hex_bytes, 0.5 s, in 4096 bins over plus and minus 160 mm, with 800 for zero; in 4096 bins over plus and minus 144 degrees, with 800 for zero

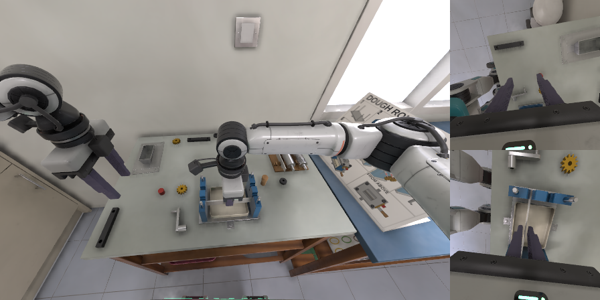R 13 463 225, 0 100 0, -8 0 100, 13. L -291 358 221, 0 100 0, -7 0 100, 60. Base. Head 0 46. Camera 535, 0 72 70, 100 0 0

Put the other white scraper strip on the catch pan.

8017FD719800800800E66800800800800800800882800800800800800
